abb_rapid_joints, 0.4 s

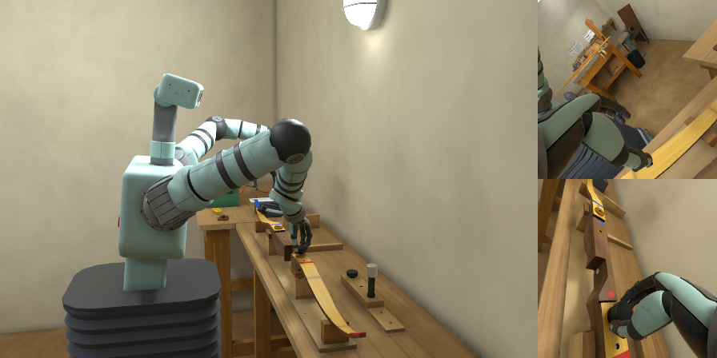R joints 122 55 -115 128 -133 38 -116, 414 -40 140, 0 -1 -100, 69 72 0, 28, tips 13 19 104, 18 59 105, 4 60 105. L joints 116 83 -120 78 -119 149 -54, 409 475 218, 1 0 -100, 100 -1 1, 58, tips 13 -4 105, 17 -74 105, 3 -75 106. Torso joints 250. Base. Camera 82 -1309 583, 19 97 -18, 98 -19 -1
T_ROB_R: MoveAbsJ [121.8,54.7,-115.2,127.9,-133.1,37.6,-115.7], vmax, fine, tool0;
T_ROB_R: g_MoveTo 27.5;
T_ROB_R: Set_thumb [12.6,19.4,104.5];
T_ROB_R: Set_index [17.6,59.0,105.0];
T_ROB_R: Set_middle [3.6,60.1,105.0];
T_ROB_L: MoveAbsJ [115.6,82.9,-120.1,77.5,-119.1,148.6,-53.8], vmax, fine, tool0;
T_ROB_L: g_MoveTo 58.2;
T_ROB_L: Set_thumb [13.0,-3.7,104.6];
T_ROB_L: Set_index [17.2,-74.1,105.2];
T_ROB_L: Set_middle [3.0,-74.9,105.7];
Set_torso [250.2];
Set_base [0.0,0.0,0.0];

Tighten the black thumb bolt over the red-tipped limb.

T_ROB_R: MoveAbsJ [123.6,44.8,-110.5,129.1,-140.5,72.3,-85.7], vmax, fine, tool0;
T_ROB_R: g_MoveTo 12.7;
T_ROB_R: Set_thumb [13.6,33.4,100.5];
T_ROB_R: Set_index [16.9,51.1,103.1];
T_ROB_R: Set_middle [3.6,55.2,103.9];
T_ROB_L: MoveAbsJ [115.9,83.0,-120.4,77.5,-119.2,148.8,-54.1], vmax, fine, tool0;
T_ROB_L: g_MoveTo 58.4;
T_ROB_L: Set_index [17.2,-73.8,105.1];
T_ROB_L: Set_middle [3.0,-75.0,105.7];
Set_torso [249.0];
